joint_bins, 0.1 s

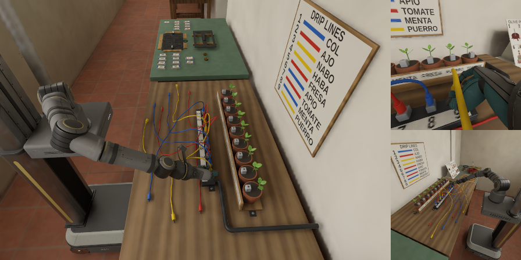R joints 66 82 55 76 19 4 -34, 640 -202 870, 47 57 -68, 80 -60 5, 3, tips 17 27 90, 17 48 91, 6 38 53. Torso joints 593. Base. Camera 547 -718 1613, 4 71 -70, 100 -6 0

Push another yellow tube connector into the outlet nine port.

126 127 126 128 128 128 129 0 128 128 128 128 128 128 128 128 128 128 128 128 128
